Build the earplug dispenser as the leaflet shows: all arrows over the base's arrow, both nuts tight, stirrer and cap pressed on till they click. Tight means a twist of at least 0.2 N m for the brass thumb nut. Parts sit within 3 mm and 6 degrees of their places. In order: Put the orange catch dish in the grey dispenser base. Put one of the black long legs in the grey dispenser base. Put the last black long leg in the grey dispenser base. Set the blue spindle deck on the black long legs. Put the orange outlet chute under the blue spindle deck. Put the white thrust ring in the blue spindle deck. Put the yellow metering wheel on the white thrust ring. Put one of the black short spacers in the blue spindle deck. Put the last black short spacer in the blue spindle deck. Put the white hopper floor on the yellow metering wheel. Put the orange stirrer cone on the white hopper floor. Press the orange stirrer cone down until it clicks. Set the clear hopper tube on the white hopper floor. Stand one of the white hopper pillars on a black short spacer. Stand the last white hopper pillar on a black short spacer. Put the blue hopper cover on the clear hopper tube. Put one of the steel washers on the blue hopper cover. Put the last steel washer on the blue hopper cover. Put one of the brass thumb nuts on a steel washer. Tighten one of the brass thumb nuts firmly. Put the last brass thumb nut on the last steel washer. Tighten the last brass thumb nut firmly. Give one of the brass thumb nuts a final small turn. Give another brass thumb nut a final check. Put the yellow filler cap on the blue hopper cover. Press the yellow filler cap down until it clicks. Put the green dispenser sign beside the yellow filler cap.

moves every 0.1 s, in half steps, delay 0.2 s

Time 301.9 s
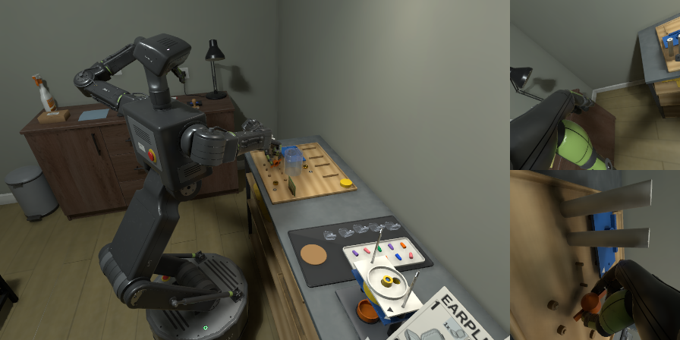C534 R522699564523578442586512550017t515523624i515565626m507545563r490542556l478542551e503636506 L393613618500600500427500432096t515512623i521394624m504394625r487393622l472396602e321594560

R502432491520506507500
R502422489526506507500
R499422482530508511500
R495428471533510512500e560472450
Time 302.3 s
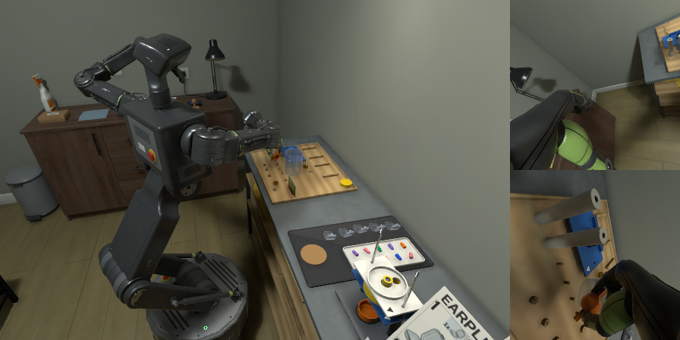C534 R522684563517588455587508549017t515523624i515565626m507546563r490543555l478542551e514631500 L394613618500600500427500432096t515512623i521394624m504394625r487393622l472396602e321594560

R488448456534510510500e560472442
R478470439534510510500e558492428
R471494422533508512500e552518417
R469510410533508512500e544534408
